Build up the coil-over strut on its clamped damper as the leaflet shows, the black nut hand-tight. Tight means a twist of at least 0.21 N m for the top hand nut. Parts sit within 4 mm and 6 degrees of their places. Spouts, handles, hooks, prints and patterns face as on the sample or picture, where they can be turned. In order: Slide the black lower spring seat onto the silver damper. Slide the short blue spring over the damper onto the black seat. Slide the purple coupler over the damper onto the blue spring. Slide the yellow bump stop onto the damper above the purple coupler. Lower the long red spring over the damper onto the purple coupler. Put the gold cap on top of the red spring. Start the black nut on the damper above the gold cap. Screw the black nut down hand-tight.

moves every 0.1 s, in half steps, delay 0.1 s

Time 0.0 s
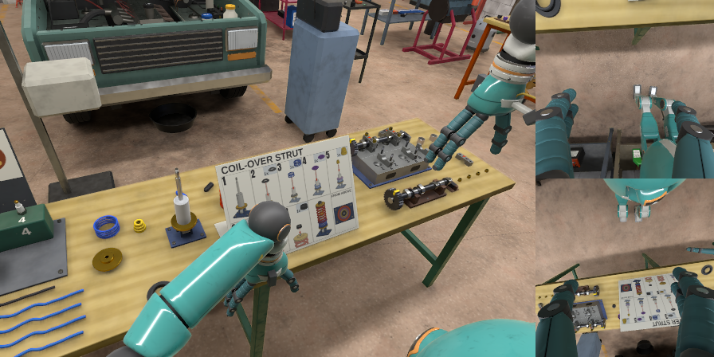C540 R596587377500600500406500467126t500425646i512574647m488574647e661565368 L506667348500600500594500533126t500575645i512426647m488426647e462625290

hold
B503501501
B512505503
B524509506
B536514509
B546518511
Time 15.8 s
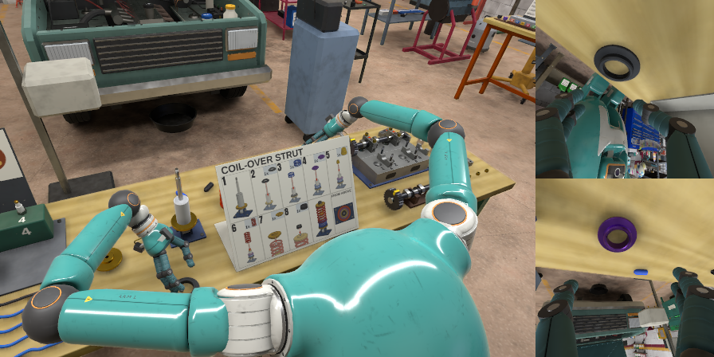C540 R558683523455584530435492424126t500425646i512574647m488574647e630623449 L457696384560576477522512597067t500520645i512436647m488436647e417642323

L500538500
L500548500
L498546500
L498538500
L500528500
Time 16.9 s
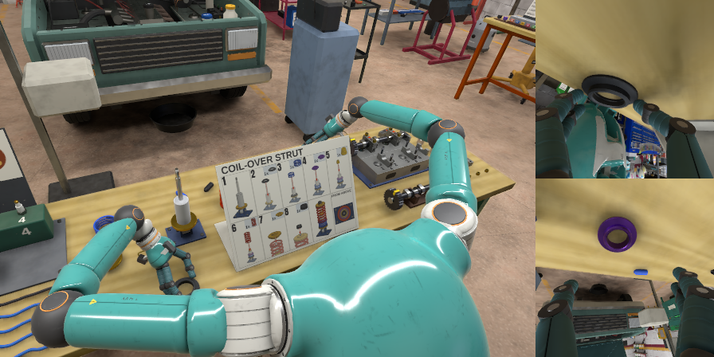C540 R558683523455584530435492424126t500425646i512574647m488574647e630623449 L457709384560577477522512597067t500520645i512436647m488436647e418649324

Lt500496501i500509502
Lt500494500i500509501
Lt500493499i500509501
Lt500492498
Lt500491498
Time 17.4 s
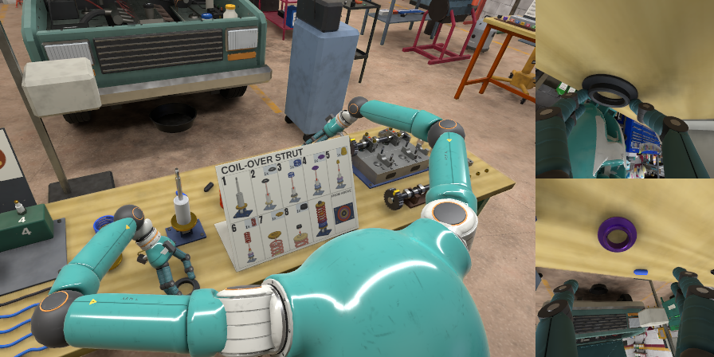C540 R558683523455584530435492424126t500425646i512574647m488574647e630623449 L457709384560577477522512597058t500515647i512444648m488436647e418648324

Lt500490497
Lt500490496
Lt500489495
hold
hold
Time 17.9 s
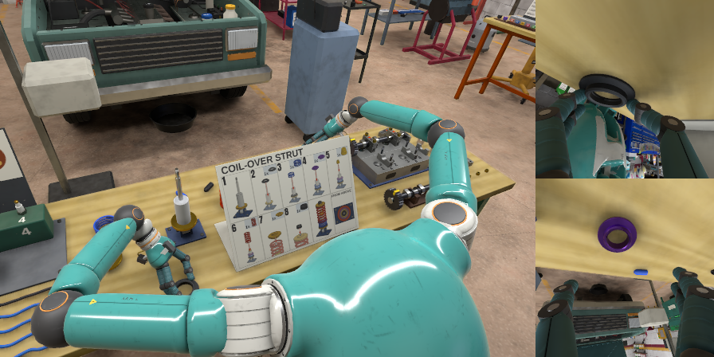C540 R558683523455584530435492424126t500425646i512574647m488574647e630623449 L457709384560577477522512597056t500511646i512440647m488436647e418649324

L500488500
L500474500
L500458500
L502452500t500504502
L500456500
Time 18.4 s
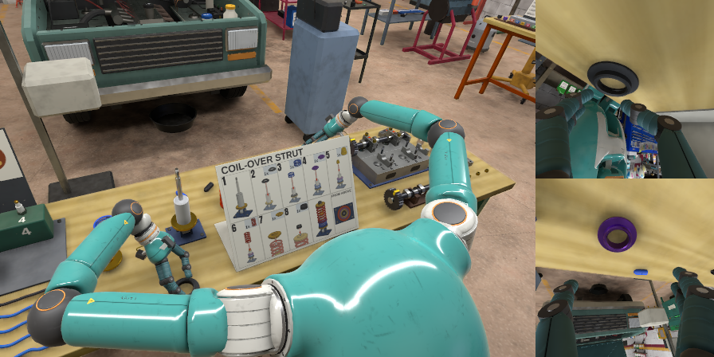C540 R558683523455584530435492424126t500425646i512574647m488574647e630623449 L457703384560577477522512597043t500503642i512449649m488436647e418646323

L500466500
L500480500
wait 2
L500500500
Lt500504499i500497498
hold
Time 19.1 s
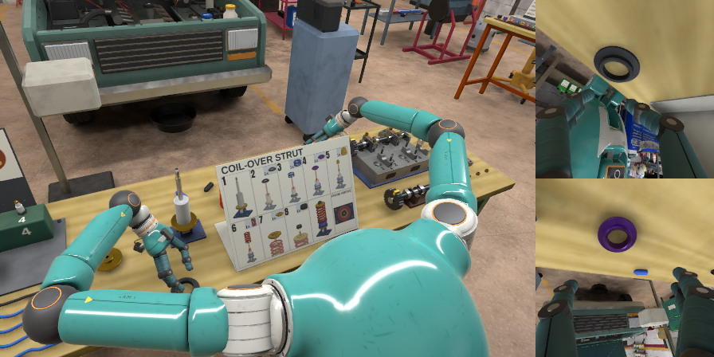C540 R558683523455584530435492424126t500425646i512574647m488574647e630623449 L457697384560577477522512597049t500509646i512450649m488436647e417643323

hold
Lt500505500
Lt500506500
Lt500506501
Lt500507501
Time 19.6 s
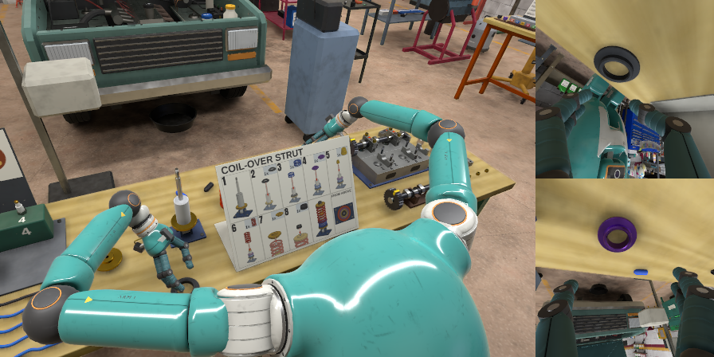C540 R558683523455584530435492424126t500425646i512574647m488574647e630623449 L457697384560577477522512597057t500516645i512447647m488436647e417643323

Lt500507501
Lt500507500
Lt500507500
Lt500506500
hold
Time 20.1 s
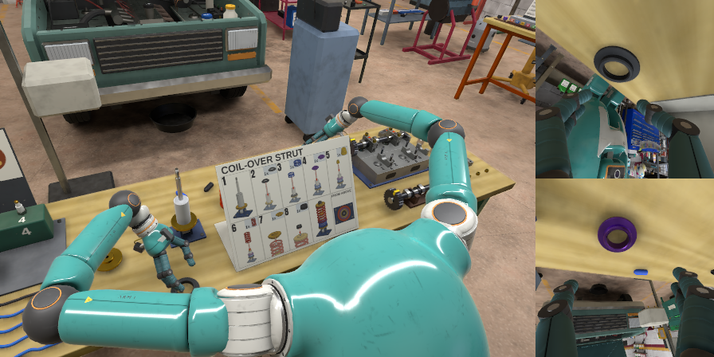C540 R558683523455584530435492424126t500425646i512574647m488574647e630623449 L457697384560577477522512597067t500526646i512447647m488436647e417643323

hold
L497516492
L496532484t500501500
L496542484
L497544490
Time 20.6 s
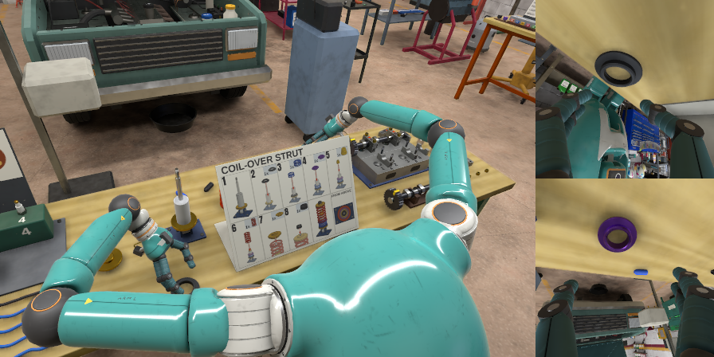C540 R558683523455584530435492424126t500425646i512574647m488574647e630623449 L456701382560577477522512597071t500530646i512447647m488436647e417644321

L500538498e501508506
L500528500e501506504
L498512500500500500500
L500504500
L500500500
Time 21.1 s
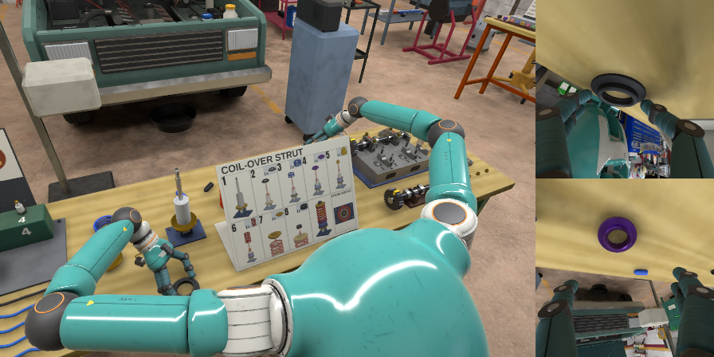C540 R558683523455584530435492424126t500425646i512574647m488574647e630623449 L456708381560577477522512597072t500530646i512447647m488436647e418646321

hold
Lt500491500i500507500
Lt500495502i500511500
Lt500495502i500511500
Lt500494501i500511500
Lt500492500i500510499
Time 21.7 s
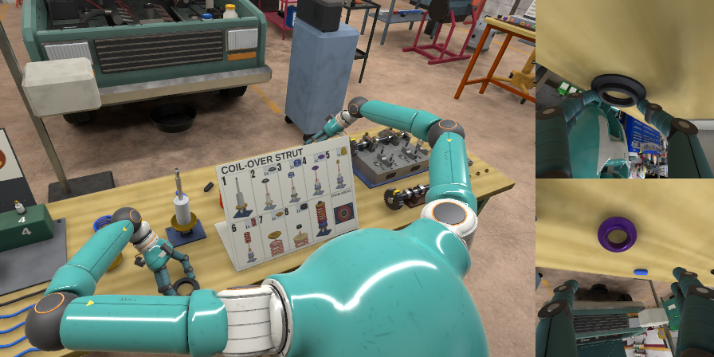C540 R558683523455584530435492424126t500425646i512574647m488574647e630623449 L456708381560577477522512597063t500526647i512455647m488436647e418646321

Lt500491499i500510499
Lt500489498
Li500511500
hold
Lt500492498i500513499
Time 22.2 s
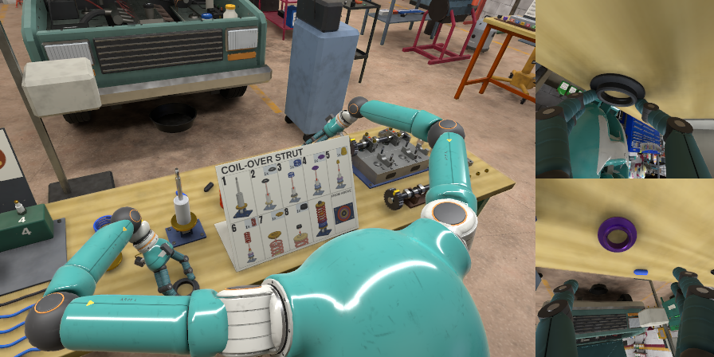C540 R558683523455584530435492424126t500425646i512574647m488574647e630623449 L456708381560577477522512597061t500523648i512455647m488436647e418646321

hold
hold
L500494500
L500486500
L500468500
L500454500
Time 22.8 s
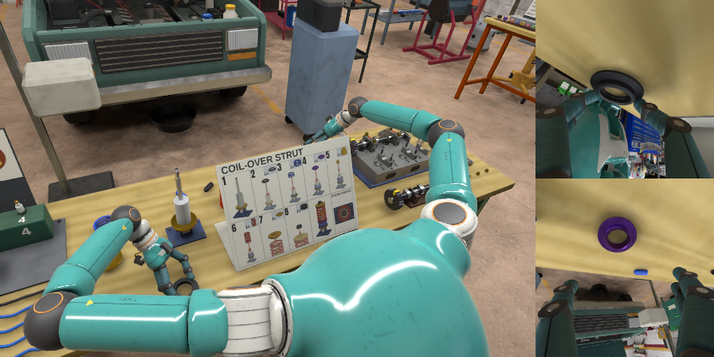C540 R558683523455584530435492424126t500425646i512574647m488574647e630623449 L456705381560577477522512597050t500517647i512464646m488436647e417645321

L502450500
L502456500
L500472500
hold
hold
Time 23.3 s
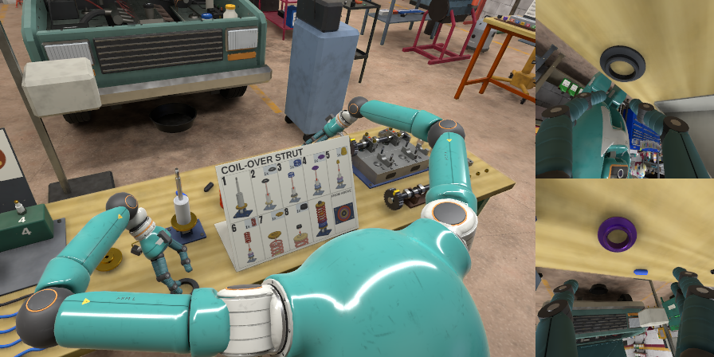C540 R558683523455584530435492424126t500425646i512574647m488574647e630623449 L456696381560577477522512597047t500515647i512467646m488436647e417640320

hold
Lt500506499i500490501
hold
Lt500506499i500490500
Li500489500
Li500490500
Li500492500
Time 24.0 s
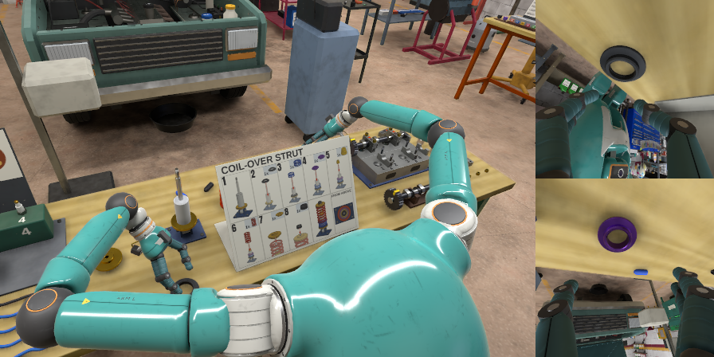C540 R558683523455584530435492424126t500425646i512574647m488574647e630623449 L456696381560577477522512597060t500522645i512453647m488436647e417640320

hold
hold
hold
L500512502499500494500
L498524502496498486500
L496536503495498480500
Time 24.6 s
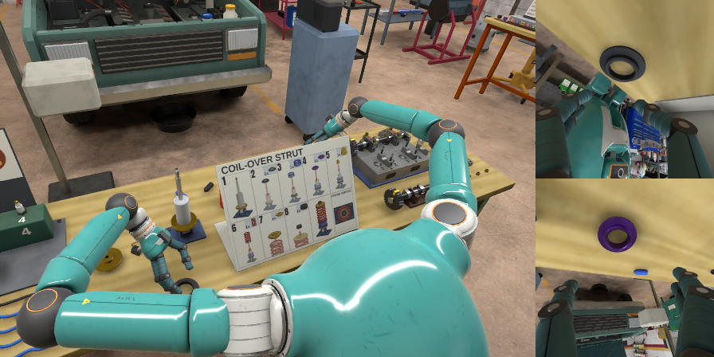C540 R558683523455584530435492424126t500425646i512574647m488574647e630623449 L456697381561576477522512597063t500522645i512448647m488436647e417641320

L496542503495500478500
L498542500496500486500
L500536500497500494500
L500526500
L500518500
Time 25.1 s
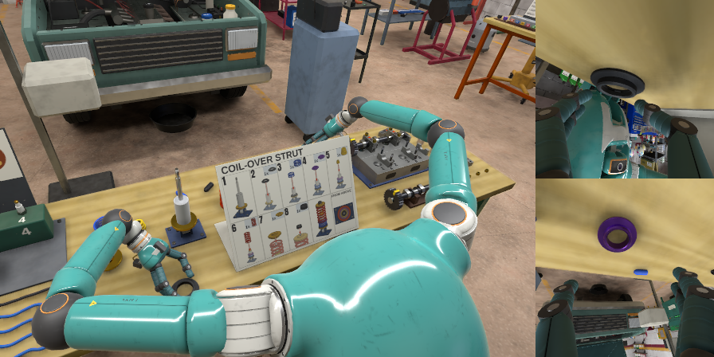C540 R558683523455584530435492424126t500425646i512574647m488574647e630623449 L456707381571565474523513596063t500522645i512448647m488436647e418650324

L500510500
hold
hold
Li500508501
Lt500496501
Lt500497502i500509500
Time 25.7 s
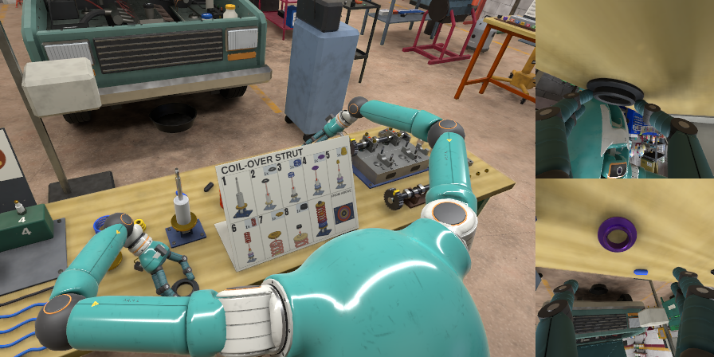C540 R558683523455584530435492424126t500425646i512574647m488574647e630623449 L456709381571565474523513596062t500522645i512450647m488436647e418652324

Li500509500
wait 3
Li500508500
hold
hold
L500502500
hold
L500500500
hold
hold
L500500500
L500498500
hold
L500496500
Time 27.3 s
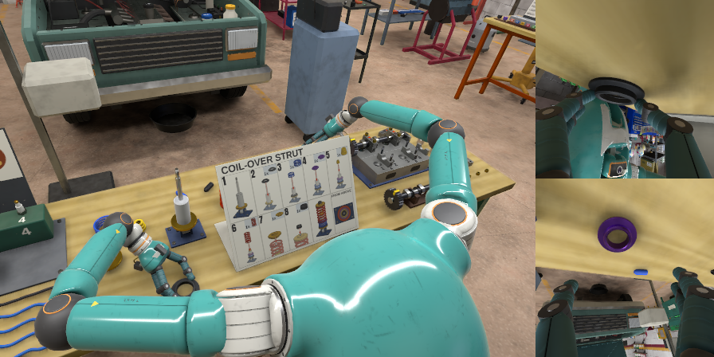C540 R558683523455584530435492424126t500425646i512574647m488574647e630623449 L456709381571565474523513596061t500522648i512453647m488436647e418651324

hold
L500496502
hold
L500500500
hold
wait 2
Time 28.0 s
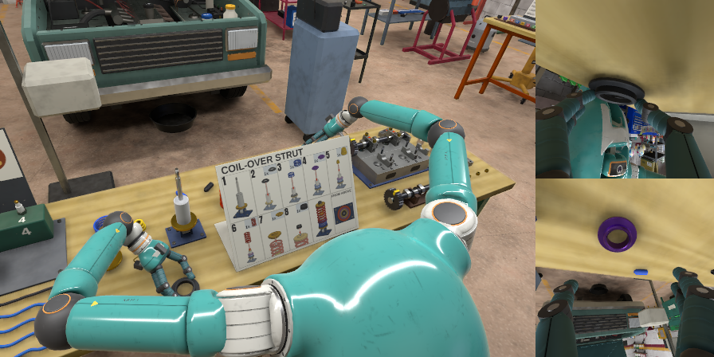C540 R558683523455584530435492424126t500425646i512574647m488574647e630623449 L456708381571565474523513596061t500522648i512453647m488436647e418651324

L500488500
L500474500
L500460500
L500452500
L500456500
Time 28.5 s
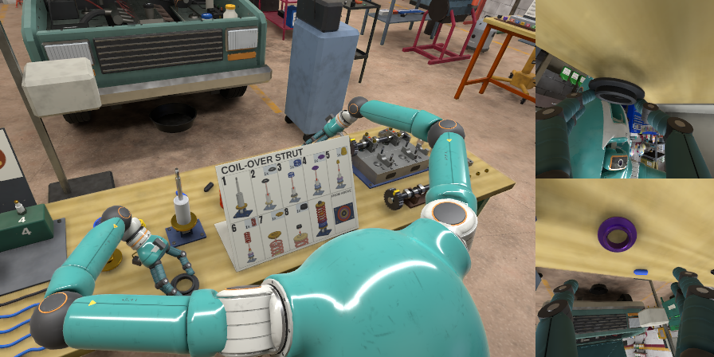C540 R558683523455584530435492424126t500425646i512574647m488574647e630623449 L456702381571566475523513597061t500522648i512453647m488436647e418648323

L500466500
L500480500
hold
hold
hold
R500516500 L500480500500494500500
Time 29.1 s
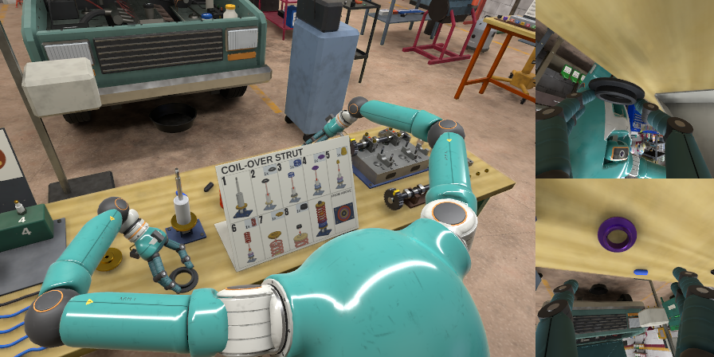C540 R558683523455584530435492424126t500425646i512574647m488574647e630623449 L456695381571566474523513596061t500522648i512453647m488436647e417645322

R500534500 L500456498500488500500
R500552500 L500430498502482500500
R500558502500500502500 L502412498500476498500
R500552500e496522503 L502398498500472498500
R500538500e494512503 L500394498500470498500
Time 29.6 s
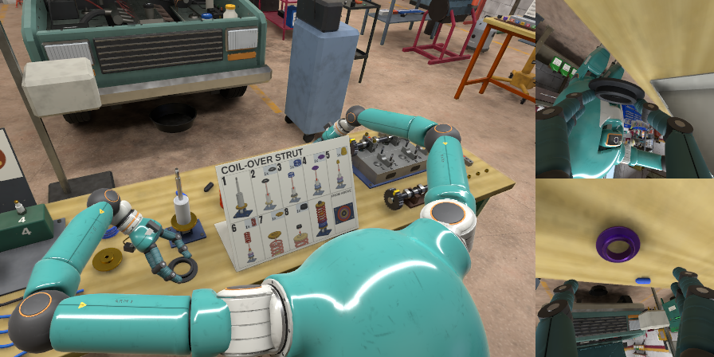C540 R557693524454584530435492424126t500425646i512574647m488574647e630628449 L456682381574565484510512599061t500522648i512453647m488436647e417636316

R500520500 L498394500500470500500
L499398504500468498500
R500500500 L496402519502466498500
L492410531502466498500
L486422550500466498500
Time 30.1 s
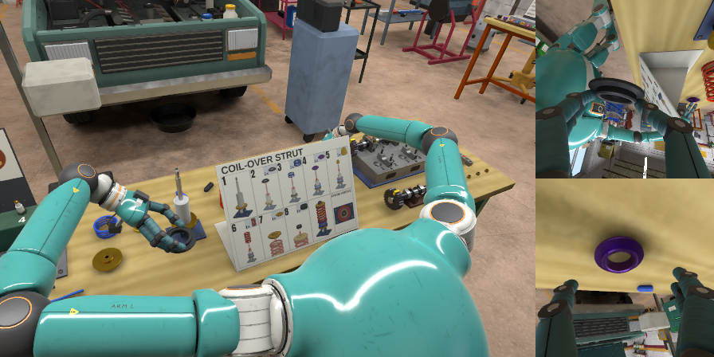C540 R557698523454584530435492424126t500425646i512574647m488574647e629629450 L455654383575565507480512597061t500522648i512453647m488436647e421618305

L482434565500466498500
L478452580500466498500e488518546
L475466590500466500500
L476476596502468500500
L477484598502470498500
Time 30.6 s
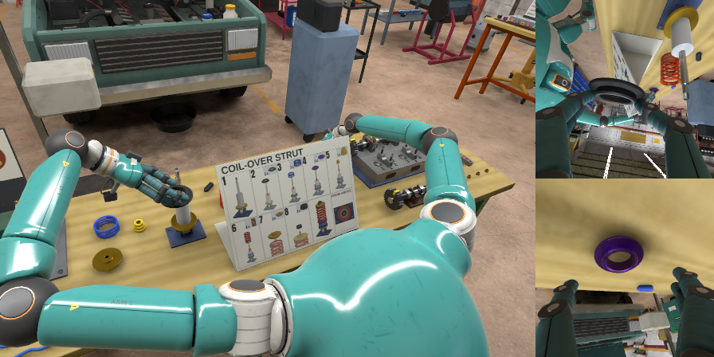C540 R557698523454584530435492424126t500425646i512574647m488574647e629629450 L450637403570565531451512586061t500522648i512453647m488436647e419621314

L476486596500470498500
L477488588500472500500
L483490567502478502500
L488492546502486500500
L493496523500492500500
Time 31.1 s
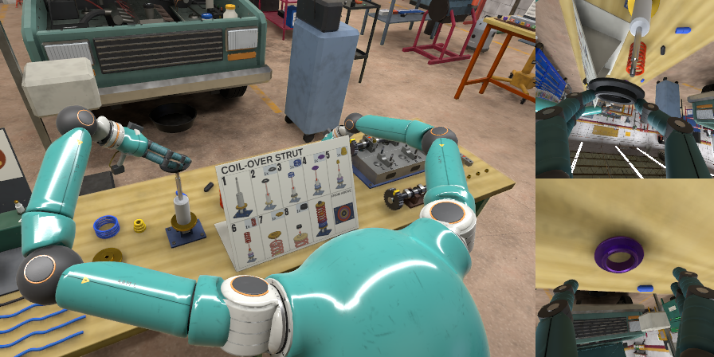C540 R557698524454584530435492424126t500425646i512574647m488574647e629629450 L444633428560564548430512571061t500522648i512453647m488436647e419625332

hold
hold
hold
hold
L500518502
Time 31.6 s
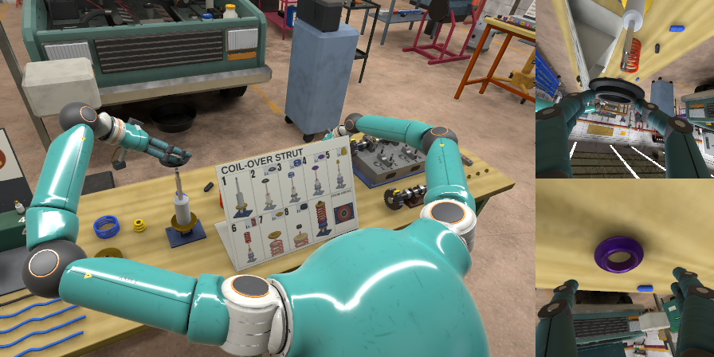C540 R557698523454584530435492424126t500425646i512574647m488574647e629629450 L443633430558564549428512569061t500522648i512453647m488436647e419625333

L501540504
L501560504
L501572504
L500580502
L500582500
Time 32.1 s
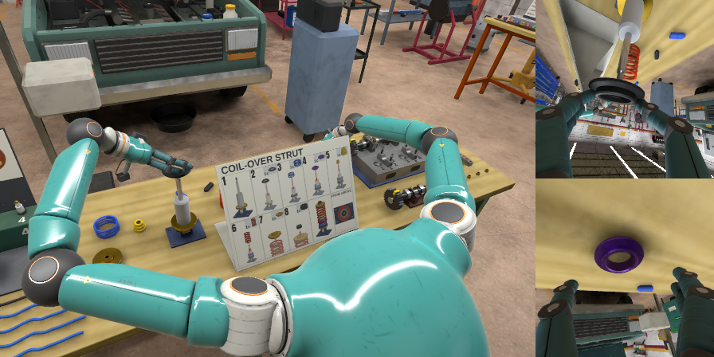C540 R557698523454584530435492424126t500425646i512574647m488574647e629629450 L444647431559564549429512569061t500522648i512453647m488436647e418631330

L498580500
L498572502
L500556502
L500540500
L500520498
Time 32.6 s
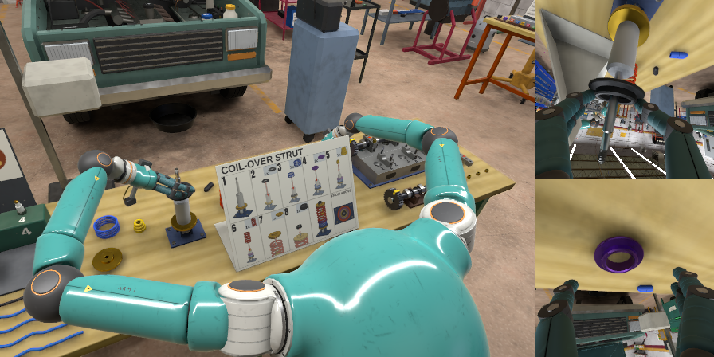C540 R557698523454584530435492424126t500425646i512574647m488574647e629629450 L443666431559564549429512569061t500522648i512453647m488436647e417637328

hold
L500500500
hold
R500500500 L500502500
L500512500
L500524498
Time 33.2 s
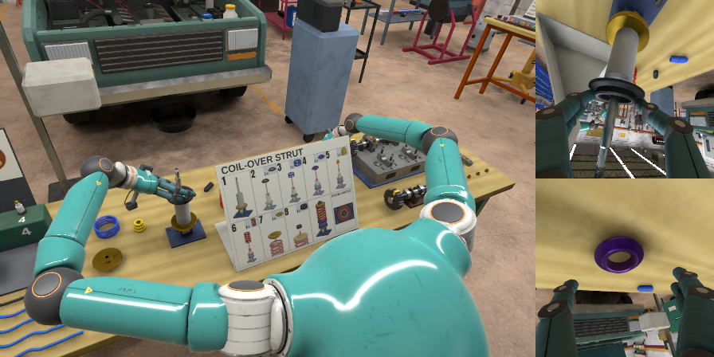C540 R557698523454584530435492424126t500425646i512574647m488574647e629629450 L443668431559564549429512569061t500522648i512453647m488436647e417637328

L500528498
L500526500
L500536500
L500548500e500512498
L500552500
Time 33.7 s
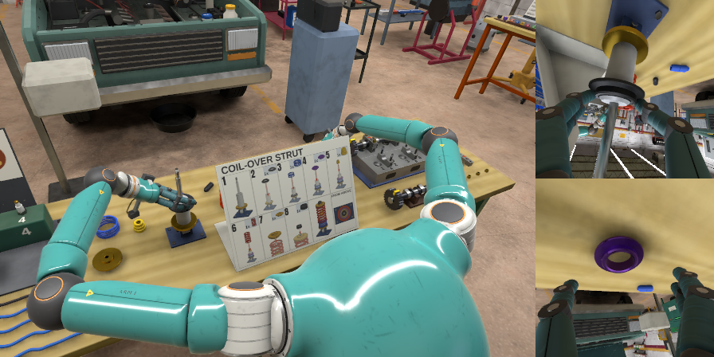C540 R557698523454584530435492424126t500425646i512574647m488574647e629629450 L444677431559564549429512569061t500522648i512453647m488436647e417640327

L500552500
L500552500
L498550500
L500540500
L500528500498498500500
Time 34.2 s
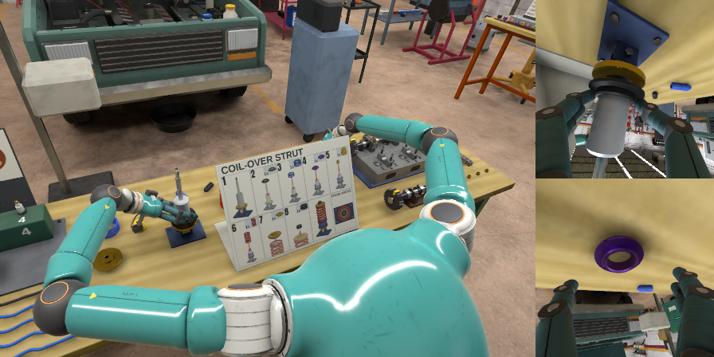C540 R557698524454584530435492424126t500425646i512574647m488574647e629629450 L444691431559564549429512569061t500522648i512453647m488436647e418647328

L500514500
L500504500500500500500
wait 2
Lt500497499i500505500
Lt500499500i500502500
Lt500501500i500499500m500499500
Lt500503500i500498500m500497500
Lt500504500i500497500m500496500
Lt500506500i500495500m500495500
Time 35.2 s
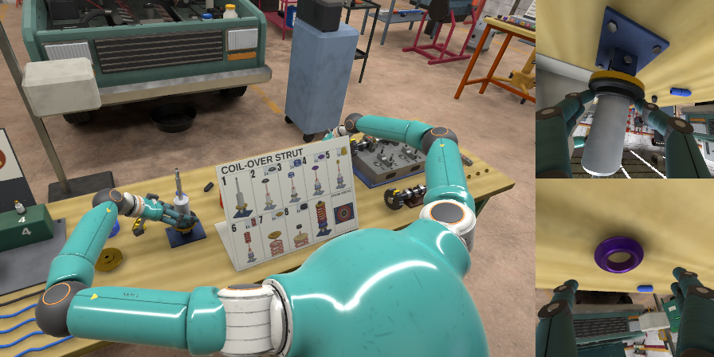C540 R557698523454584530435492424126t500425646i512574647m488574647e629629450 L444693431559564549429513569063t500523648i512451647m488434647e418647328

Lt500520498i500488500m500493500
Lt500538495i500482500
Lt500539494i500486499
Lt500519498i500495499
Lt500502501i500502499
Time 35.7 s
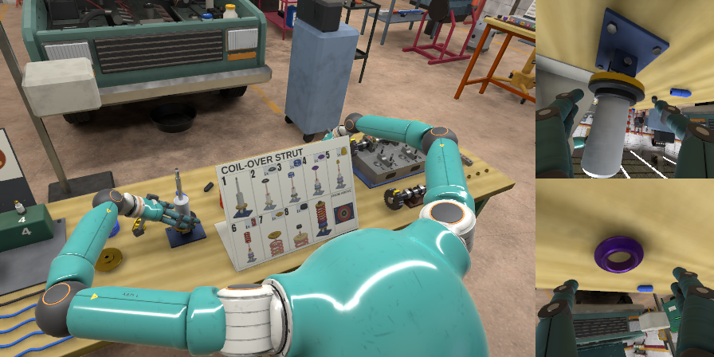C540 R557698523454584530435492424126t500425646i512574647m488574647e629629450 L444693431559564549429513569110t500557644i512434647m488426647e418648328

Lt500495502i500505500
Li500505500
Li500506500
Li500505500m500502500
Lm500504500
